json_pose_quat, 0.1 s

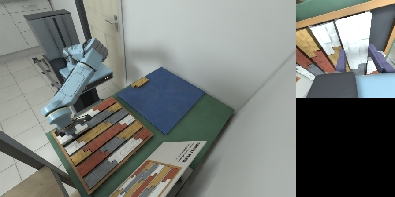R 565 -290 61, 0 0 -100, -100 1 0, 49. Camera 1012 -289 700, -43 52 -74, 72 69 7
{"arm": {"position": [0.565, -0.290, 0.061], "rotation": [0.001, -0.704, 0.710, -0.002], "gripper": 0.049}}

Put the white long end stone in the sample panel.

{"arm": {"position": [0.565, -0.288, 0.058], "rotation": [-0.001, -0.703, 0.711, 0.000], "gripper": 0.039}}
